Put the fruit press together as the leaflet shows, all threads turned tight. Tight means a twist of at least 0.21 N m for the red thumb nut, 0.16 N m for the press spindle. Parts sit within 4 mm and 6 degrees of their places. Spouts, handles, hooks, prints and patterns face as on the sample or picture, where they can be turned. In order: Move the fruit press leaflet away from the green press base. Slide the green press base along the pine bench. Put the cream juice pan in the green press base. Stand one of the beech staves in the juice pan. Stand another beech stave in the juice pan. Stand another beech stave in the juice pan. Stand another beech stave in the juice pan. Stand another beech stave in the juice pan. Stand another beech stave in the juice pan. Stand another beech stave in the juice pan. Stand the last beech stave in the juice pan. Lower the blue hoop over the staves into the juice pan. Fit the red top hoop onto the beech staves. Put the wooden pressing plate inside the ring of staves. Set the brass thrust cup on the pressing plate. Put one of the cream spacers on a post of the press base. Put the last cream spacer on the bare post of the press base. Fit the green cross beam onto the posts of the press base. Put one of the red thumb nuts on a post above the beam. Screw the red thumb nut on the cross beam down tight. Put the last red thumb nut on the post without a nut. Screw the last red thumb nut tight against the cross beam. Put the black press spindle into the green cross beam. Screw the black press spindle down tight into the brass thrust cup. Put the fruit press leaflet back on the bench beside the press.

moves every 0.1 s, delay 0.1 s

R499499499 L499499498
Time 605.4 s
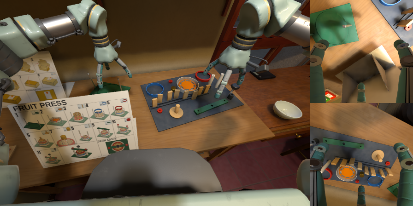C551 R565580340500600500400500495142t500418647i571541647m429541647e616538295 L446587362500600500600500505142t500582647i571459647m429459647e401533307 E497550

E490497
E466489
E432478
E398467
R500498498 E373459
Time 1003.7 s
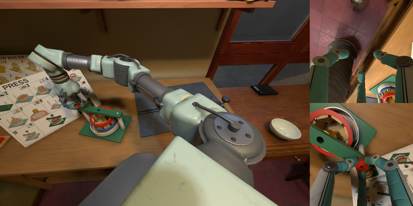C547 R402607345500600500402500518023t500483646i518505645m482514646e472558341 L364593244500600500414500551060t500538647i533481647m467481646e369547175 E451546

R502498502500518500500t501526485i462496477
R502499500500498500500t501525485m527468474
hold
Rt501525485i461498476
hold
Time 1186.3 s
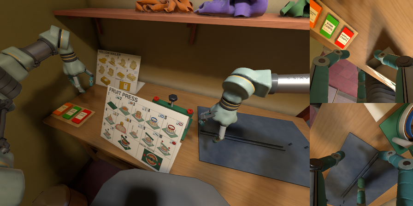C543 R561608319500600500520500598080t500452647i542524646m458524647e617529280 L399591378500600500568500573060t500538647i532481647m467481647e389542308 E508542

R525488464501506500500
R528487461500507500500
R528487461500507500500
R526487464500506500500
R520490471500505500500
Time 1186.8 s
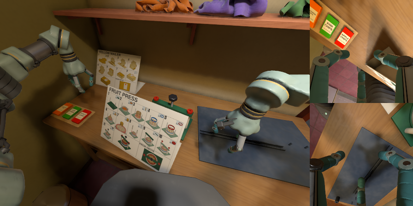C543 R571603306500600500528500596080t500452647i542524646m458524647e627529265 L399591378500600500568500573060t500538647i532481647m467481647e389542309 E508542

R514493479
R507496488
hold
hold
R500499498
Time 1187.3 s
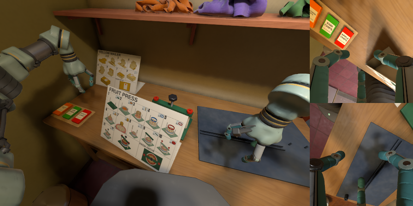C543 R576601298500600500533500595080t500452647i542524646m458524647e632530255 L399591379500600500568500573060t500538647i532481647m467481647e389542309 E508542

hold
hold
R500499499500501500500
hold
hold
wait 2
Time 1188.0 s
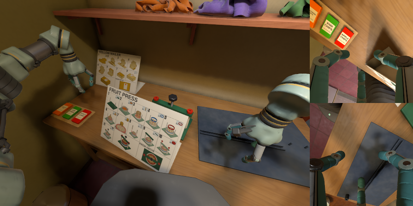C543 R576601297500600500533500594080t500452647i542524646m458524647e632530255 L399591379500600500568500573060t500538647i532481647m467481647e389542309 E508542

hold
hold
hold
hold
hold
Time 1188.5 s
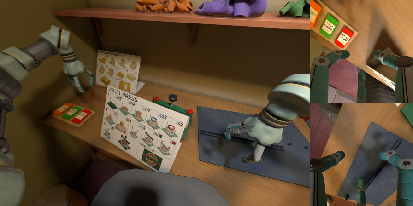C543 R576601297500600500533500594080t500452647i542524646m458524647e632530255 L399591379500600500568500573060t500538647i532481647m467481647e389542309 E508542

hold
hold
hold
hold
hold
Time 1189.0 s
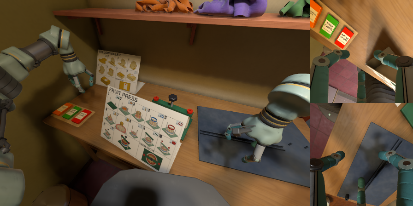C543 R576601297500600500533500594080t500452647i542524646m458524647e632530255 L399591379500600500568500573060t500538647i532481647m467481647e389542309 E508542

done
